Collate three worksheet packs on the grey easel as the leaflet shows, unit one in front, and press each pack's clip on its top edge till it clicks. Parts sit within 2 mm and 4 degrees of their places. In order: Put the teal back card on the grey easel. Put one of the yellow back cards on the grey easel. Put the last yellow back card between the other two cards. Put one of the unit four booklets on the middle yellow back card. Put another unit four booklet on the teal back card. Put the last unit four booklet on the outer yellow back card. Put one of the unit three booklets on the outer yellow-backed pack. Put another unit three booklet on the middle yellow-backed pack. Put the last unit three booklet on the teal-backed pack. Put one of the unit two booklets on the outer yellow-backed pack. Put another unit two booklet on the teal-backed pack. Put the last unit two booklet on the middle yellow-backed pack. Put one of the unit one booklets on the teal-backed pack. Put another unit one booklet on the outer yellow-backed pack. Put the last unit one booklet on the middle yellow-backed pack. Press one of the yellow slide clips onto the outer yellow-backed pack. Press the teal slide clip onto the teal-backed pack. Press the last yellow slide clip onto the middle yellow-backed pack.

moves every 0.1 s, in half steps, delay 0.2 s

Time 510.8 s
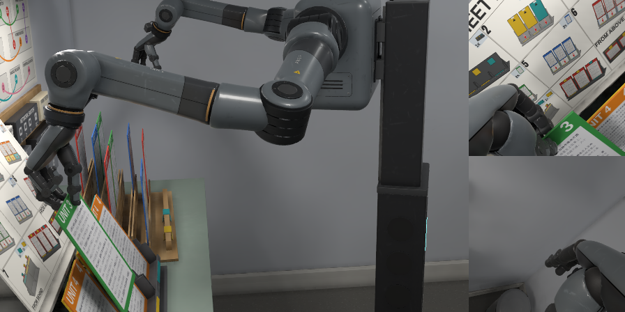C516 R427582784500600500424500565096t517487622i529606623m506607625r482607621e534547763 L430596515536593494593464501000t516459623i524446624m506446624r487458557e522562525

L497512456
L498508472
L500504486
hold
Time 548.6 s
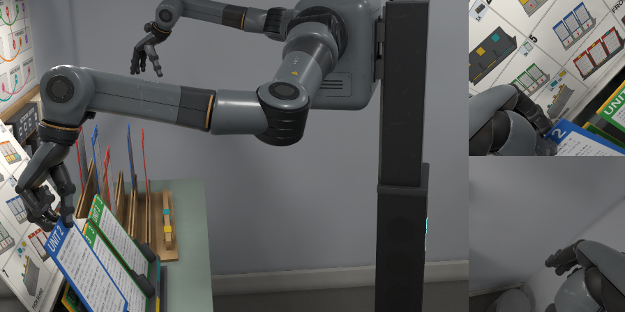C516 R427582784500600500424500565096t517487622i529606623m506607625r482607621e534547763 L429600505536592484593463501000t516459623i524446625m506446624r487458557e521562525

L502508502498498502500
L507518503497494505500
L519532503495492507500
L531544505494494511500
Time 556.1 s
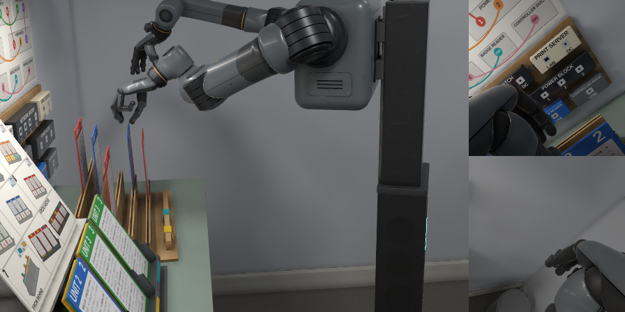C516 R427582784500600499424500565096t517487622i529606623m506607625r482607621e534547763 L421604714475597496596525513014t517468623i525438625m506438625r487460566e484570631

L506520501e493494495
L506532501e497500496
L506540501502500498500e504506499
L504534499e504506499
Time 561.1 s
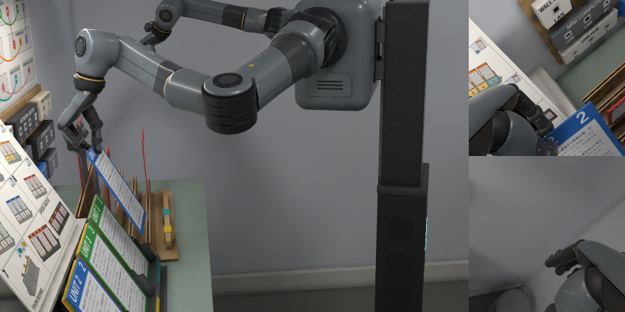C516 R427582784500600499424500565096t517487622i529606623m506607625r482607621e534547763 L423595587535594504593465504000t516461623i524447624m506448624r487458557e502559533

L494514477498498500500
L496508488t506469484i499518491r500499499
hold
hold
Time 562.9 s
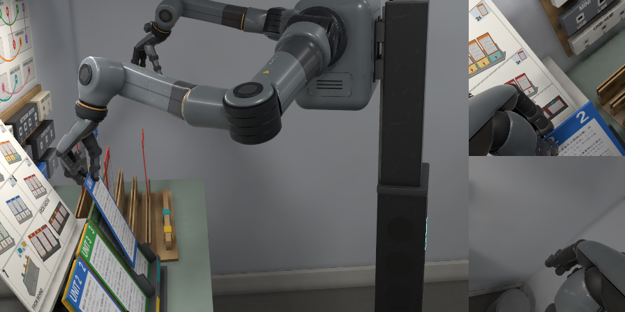C516 R427582784500600499424500565096t517487622i529606623m506607625r482607621e534547763 L425608581525597505597475504000t517461623i524447624m506448624r486457556e515564528

L527540504
L514528502
L508518501500500500500
L502508502
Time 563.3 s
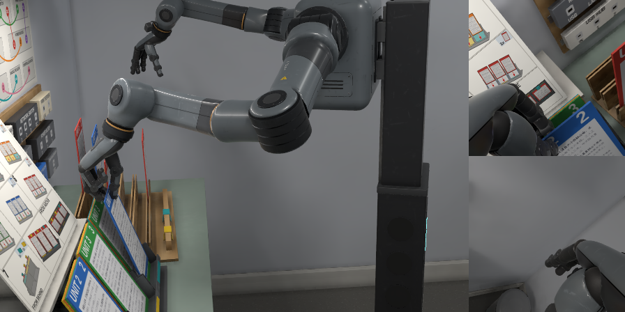C516 R427582784500600499424500565096t517487622i529606623m506607625r482607621e534547763 L432616582519598505598481504000t517461623i524447624m506448624r486457556e521566527

hold
hold
hold
L502500500t504475489i499514493m500511494
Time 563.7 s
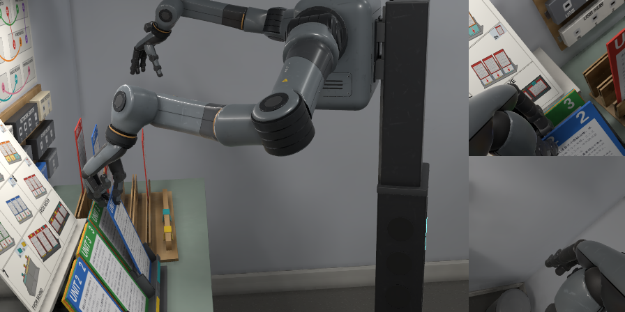C516 R427582784500600500424500565096t517487622i529606623m506607625r482607621e534547763 L433618582518598505598481504000t517461623i524447624m506448624r486457556e522567527

L504498501t501491497i500505498m500504498
L504496501t500501500i500499500m500499500
L502496500t500501500i500499500
L496492499t500501500i500498500m500498500
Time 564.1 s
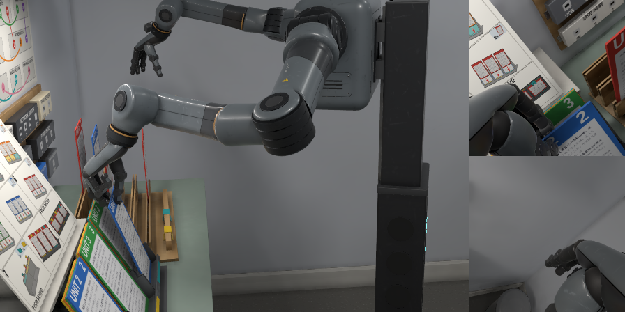C516 R427582784500600500424500565096t517487622i529606623m506607625r482607621e534547763 L433618582519598505598481504000t517462623i524447624m506448624r486457556e523567526

L488488498t500501500i500498500m500498500
L477486497t500505500i501494500m500493500r500501502
L471482496t500506500i501493500m500493500r500501505
L467468497t500504500i500495500r500501506
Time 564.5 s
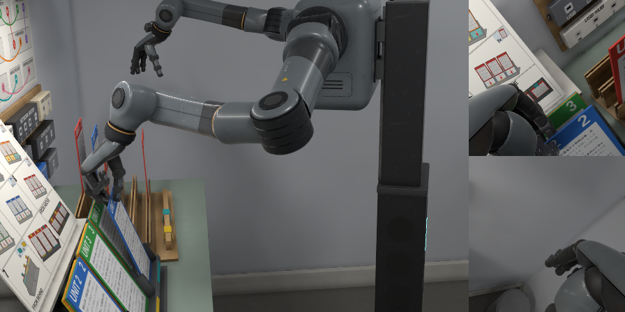C516 R427582784500600500424500565096t517487622i529606623m506607625r482607621e534547763 L431616582518598505598481504005t517465623i524443625m506444624r486457556e521567527

L464456504500500502500r500501505
L465454524499498506500m500499500r500501505
L469460545497498509500r500501504
L471468571498498510500r500501503
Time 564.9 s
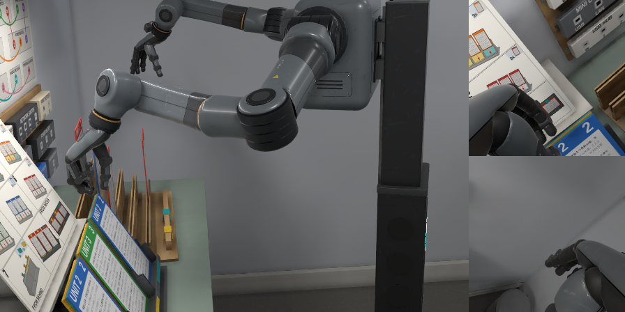C516 R427582784500600500424500565096t517487622i529606623m506607625r482607621e534547763 L423608583517598505598483505014t517469623i525438625m506438624r487459563e514565529

L472474591498498514500
L473476601498498516500r500500501
L478476605498496516500
L482476606497496517500
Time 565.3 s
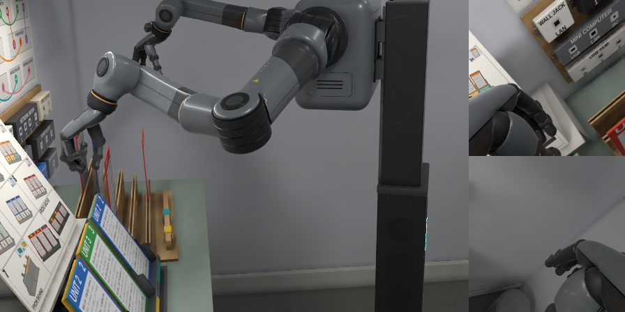C516 R427582784500600500424500566096t517487622i529606623m506607625r482607621e534547763 L418602599509600503599491507014t517469623i525438625m506438624r487460566e504568535

L486476605497498517500
L490476607498498516500e444510569
L494476608498496516500e447506573
L498476606498496516500e453506578
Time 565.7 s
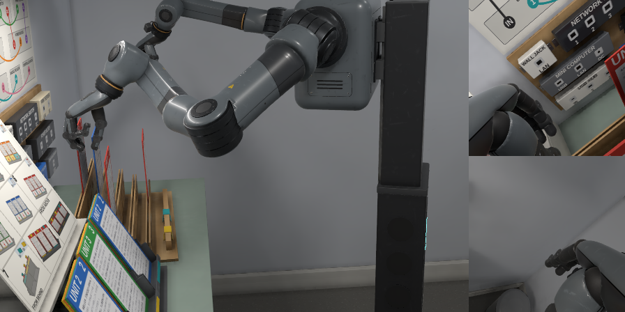C516 R427582784500600500424500566096t517487622i529606623m506607625r482607621e534547763 L413597622497600501600503509014t517469623i525438625m506438624r487460567e491573549

L502476607498498516500e458504583
L506476606497498517500e463502587
L508480604496498515500e467496588
L501492595498498512500e474494581
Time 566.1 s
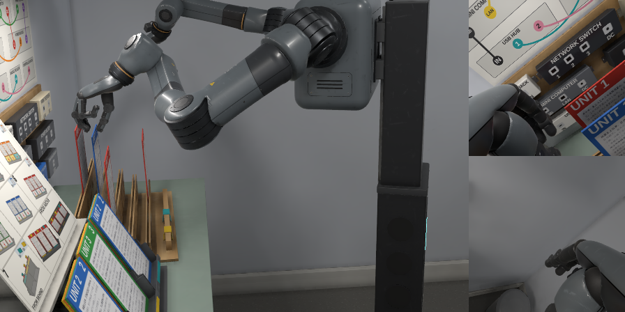C516 R427582784500600500424500566096t517487622i529606623m506607625r482607621e534547763 L413591649483599498598517512014t517469623i525438625m506438624r487460567e478574571

L490506580500498510500e482494570
L483520559501498508500
L480526542501500504500
L483522523
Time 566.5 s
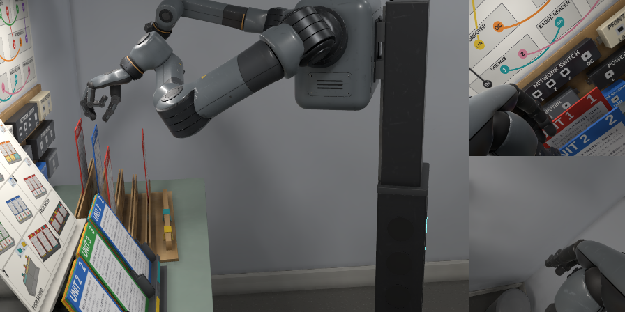C516 R427582785500600500424500566096t517487622i529606623m506607625r482607621e534547763 L412591666476597496596524513014t517469623i525438625m506438624r487460567e474573585

L490514512
L495506505
hold
hold
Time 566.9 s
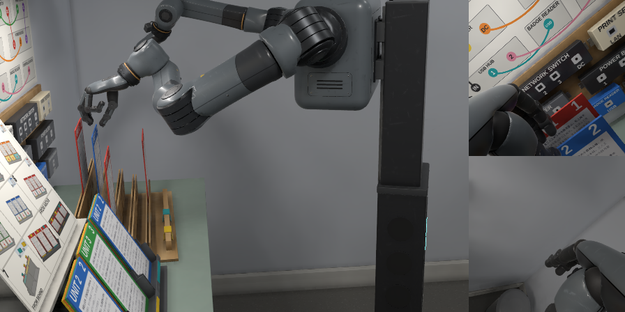C516 R427582784500600500424500565096t517487622i529606623m506607625r482607621e534547763 L409595671476597496596525513014t517469623i525438625m506438624r487460567e474573591

hold
hold
L500500498
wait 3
L498508500
L498516500
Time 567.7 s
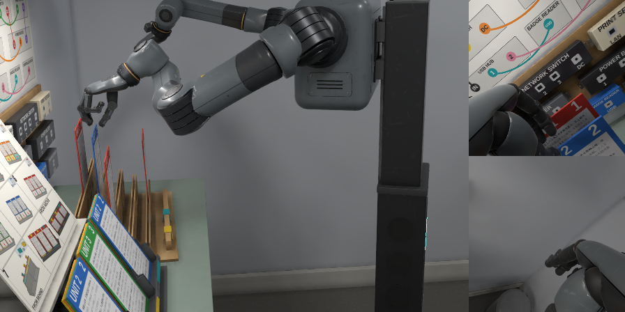C516 R427582784500600499424500565096t517487622i529606623m506607625r482607621e534547763 L408595671475597497596525513014t517469623i525438625m506438624r487460567e474573591

L498528500502500500500
L500536500
L502532500
L500520498
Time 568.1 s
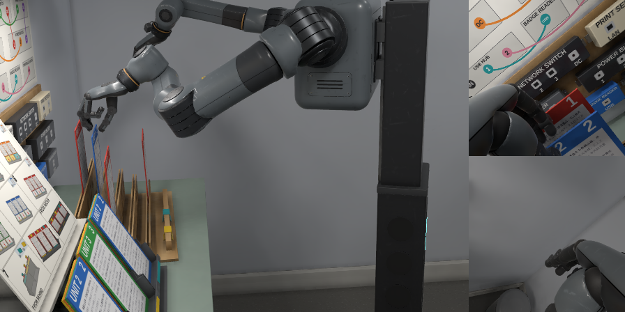C516 R427582784500600499424500565096t517487622i529606623m506607625r482607621e534547763 L408600671475597497596525514014t517469623i525438625m506438624r487460567e475575591

L500510498
hold
hold
hold
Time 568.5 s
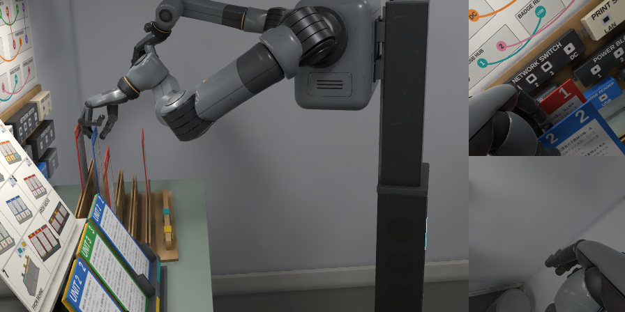C516 R427582784500600499424500565096t517487622i529606623m506607625r482607621e534547763 L408604671475597497596525514014t517469623i525438625m506438624r487460567e476577591

Lt500496500i500505500m500505500
hold
Lt500496500i500505500m500505500
Lt500496500i500505500m500505500
Lt500496500i500505500m500505500
Lt500496500i500505500m500505500
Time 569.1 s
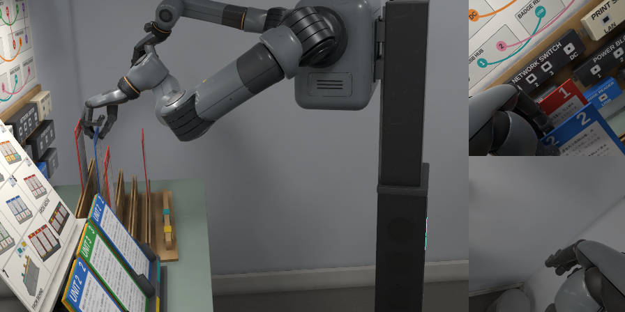C516 R427582784500600500424500565096t517487622i529606623m506607625r482607621e534547763 L408604671475597497596525514006t517465623i524443625m506443624r487460567e476577590

Lt501495499i500503499m500503499
Lt502482493i499509496m500508495r500500498
Lt504470485i499515492m500513491r500500497
Lt505467482i499517491m500515490
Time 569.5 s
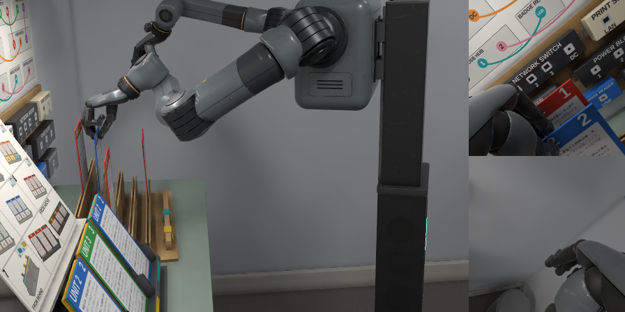C516 R427582784500600500424500565096t517487622i529606623m506607625r482607621e534547763 L408603671475597497596525514000t517463624i524447625m506447625r487460567e476577590

Lt505468483i499518492m500516491r500500497
Lr500500497
L500494500t505469484
L500486500m500517490r500500497
L502470502500500498500
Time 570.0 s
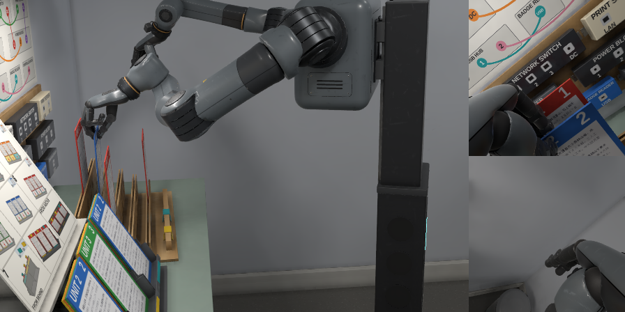C516 R427582784500600499424500565096t517487622i529606623m506607625r482607621e534547763 L408604671476597497596525514000t516460623i524447625m506447624r487460562e476577590

L502452502499498496500e487478506
L502432500499500496500r500499498e483470507
L506414497e483468505
L510404486500502500500
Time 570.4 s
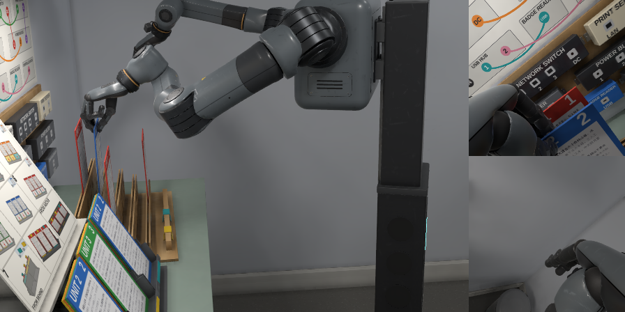C516 R427582784500600500424500565096t517487622i529606623m506607625r482607621e534547763 L408598671477597497596523514000t516460623i524447625m506447624r487460559e474574591

L514400472500504502500i499518491r500499498
L515404455498506502500
L519410442498508500500
L522418432500510498500e498478446
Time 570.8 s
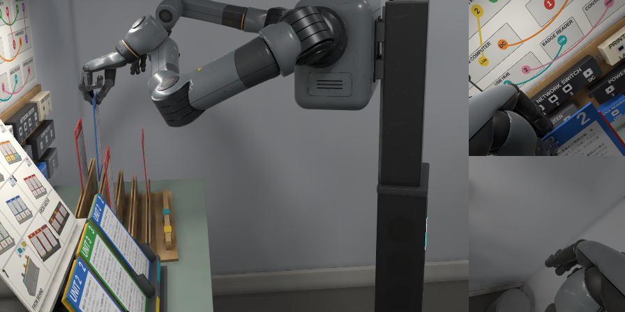C516 R427582785500600499424500565096t517487622i529606623m506607625r482607621e534547763 L411575667477597498597523511000t516460623i524447625m506447624r487458557e471567587

L525428425500510498500e503480439
L528438417499510496500
L528452409499508492500
L529468402500506490500e527498425
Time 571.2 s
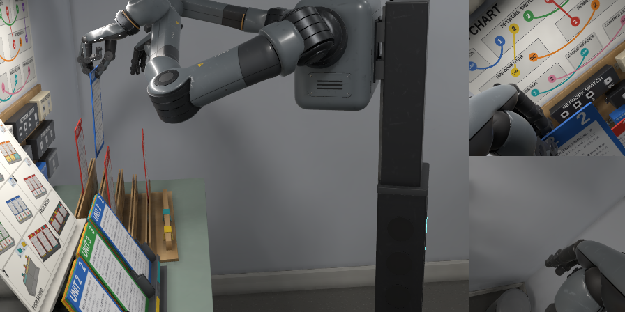C516 R427582784500600499424500565096t517487622i529606623m506607625r482607621e534547763 L415559653476597499597524505000t516460623i524447624m506447624r486458556e471564578

L530486396500504486500e536484407
L528504394500504484500e550464389
L526518395499502482500e563456385
L522528395499500480500e568474406
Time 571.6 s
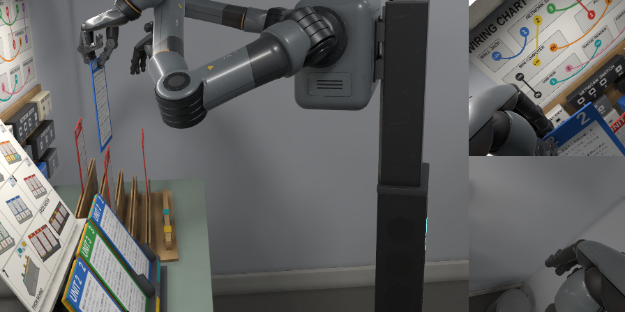C516 R427582784500600499424500565096t517487622i529606623m506607625r482607621e534547763 L422552630484599501599516499000t516460623i524447624m506447624r486458556e480560554

L517536400499500480500
L512544405499498480500
L508550406499498480500
L503554404499498480500
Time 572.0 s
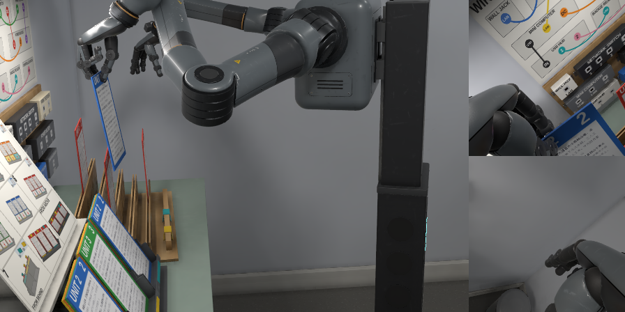C516 R427582784500600499424500565096t517487622i529606623m506607625r482607621e534547763 L427558610496600501600504498000t516460623i524447624m506447624r486458556e492557540

L501556405501496480500
L500556407501496480500
L496554408499496482500
L494554408499496482500
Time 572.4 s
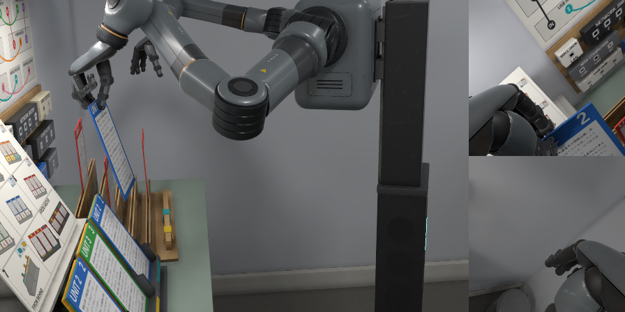C516 R427582784500600499424500565096t517487622i529606623m506607625r482607621e534547763 L428571586513599502599487500000t516460623i524447624m506447624r486458556e508563531

L494556406499496482500
L494554408500498484500
L494554406500498486500
L494550408500496488500
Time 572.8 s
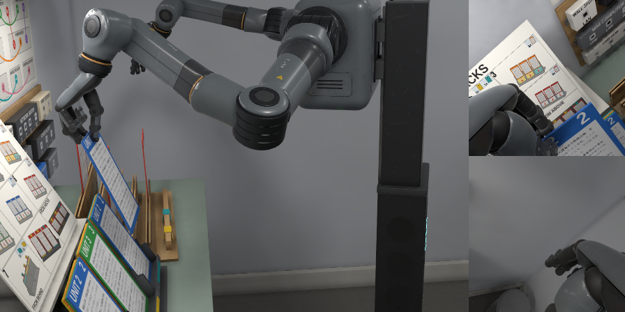C516 R427582784500600499424500565096t517487622i529606623m506607625r482607621e534547763 L428584565526596503596474502000t516460623i524447624m506448624r486458556e515566528

L493546418500496490500
L493540430499496494500
L495532444
L498520460498498498500
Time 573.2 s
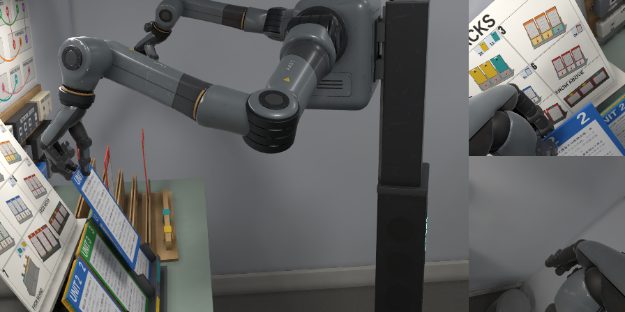C516 R427582784500600500424500565096t517487622i529606623m506607625r482607621e534547763 L426595546535594505594465504000t516460623i524447624m506448624r486458556e517566528

L500512476t506468484m500515491r500499500
L500506488500498500500
hold
hold
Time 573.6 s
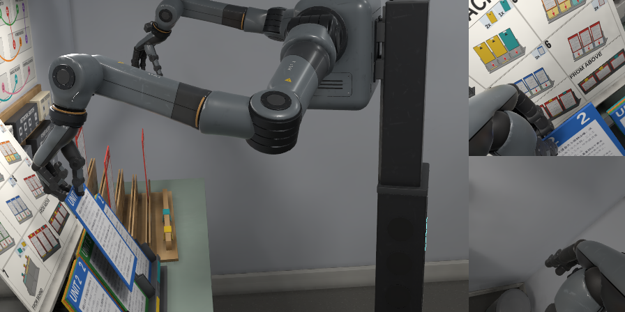C516 R427582784500600500424500565096t517487622i529606623m506607625r482607621e534547763 L426599539536593504593464505000t516460623i524447624m506448624r486458556e518567528

L500500500
hold
L502504500500500502500
L504512501501500504500
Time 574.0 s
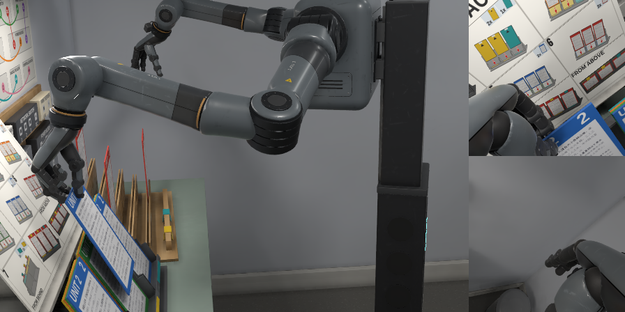C516 R427582784500600500424500565096t517487622i529606623m506607625r482607621e534547763 L426599538536593505593464506000t517461623i524447624m506448624r486457556e518567528

L512526502499498508500
L525540504500498514500
L537548506500500516500
L548550507498500516500
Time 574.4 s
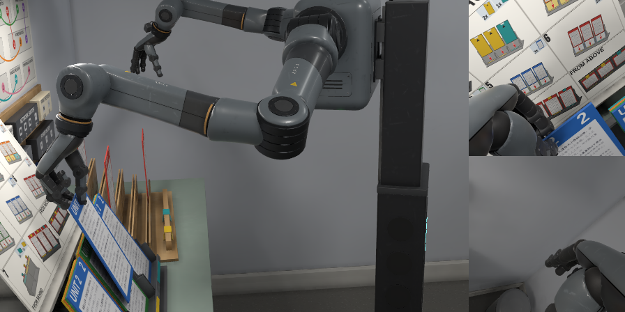C516 R427582784500600499424500565096t517487622i529606623m506607625r482607621e534547763 L427604538531595505595469507000t517461623i524447624m506448624r486457556e522569528

L543544505500500514500
L531540503
L517532503500500502500
L509524503
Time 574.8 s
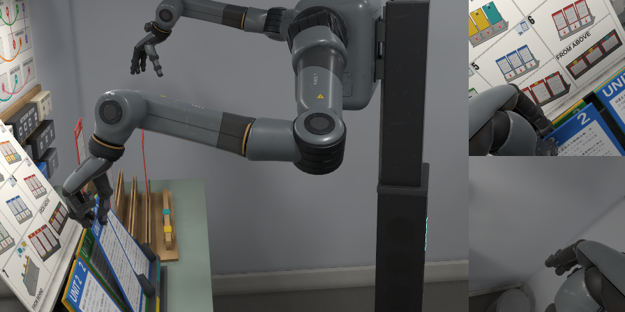C516 R427582784500600499424500565096t517487622i529606623m506607625r482607621e534547763 L437615539520598505598480507000t517461623i524447624m506448624r486457556e539577529

L504512501
L502504500
hold
hold
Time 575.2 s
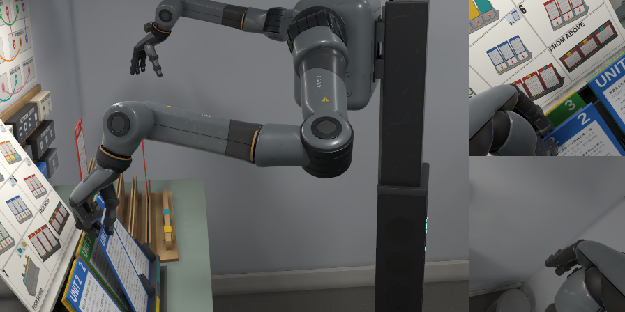C516 R427582784500600500424500565096t517487622i529606623m506607625r482607621e534547763 L438618540519598505598480507000t516461623i524447624m506448624r486457556e541578529

hold
L502500502t503483493i499509496m500508496
L504498501t501500500i500501500m500501500
L504496501t500501500i500499500m500499500
L502496500t500501500i500498500m500498500
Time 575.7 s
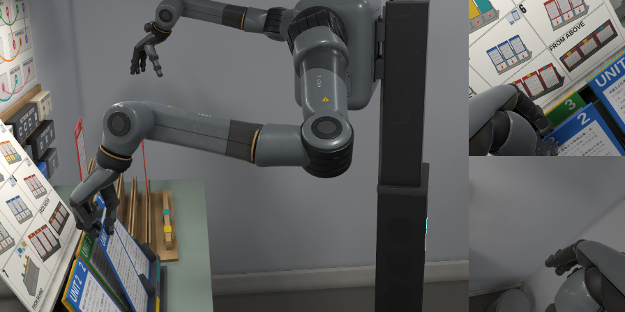C516 R427582784500600500424500565096t517487622i529606623m506607625r482607621e534547763 L438618540520598505598480507000t517461623i524447624m506448624r486457556e541578529

L496492499t500501500i500498500m500498500
L488488498t500502500i500497500m500497500
L477486497t500506500i501493500m500493500r500502504
L471482498t500505500r500503506
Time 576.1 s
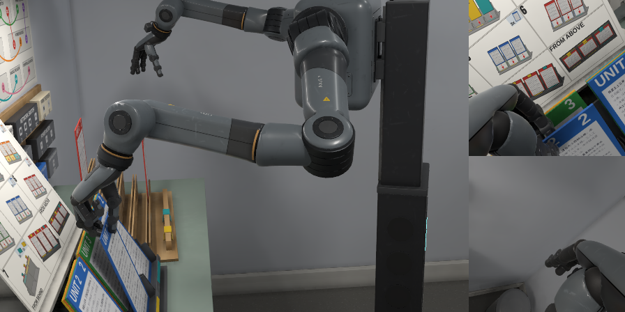C516 R427582784500600500424500565096t517487622i529606623m506607625r482607621e534547763 L438617539520598505598480507003t517464623i524444625m506445624r486457556e540578529

L467468499t500503500r500502507
L466456503498500500500r500501506
L473456524498500502500r500500504
L483464547499500504500r500500503
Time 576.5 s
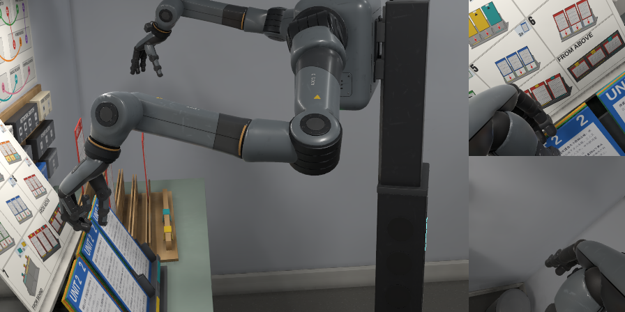C516 R427582784500600500424500565096t517487622i529606623m506607625r482607621e534547763 L431611539520598505598480507014t517469623i525438625m506439624r487460563e532576528

L489474573499500506500
L494480594499498508500
L498482606499498508500
L498482608499500508500
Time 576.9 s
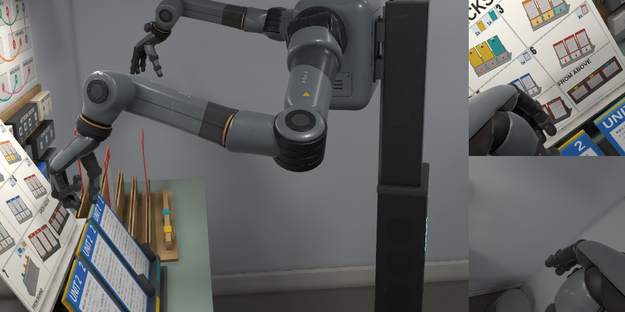C516 R427582784500600500424500565096t517487622i529606623m506607625r482607621e534547763 L427605549517598504598483507014t517469623i525438625m506438624r487460566e529575529

L497484610499500508500
L497484610499498508500
L496482608499498508500
L496482608499500508500e445502525
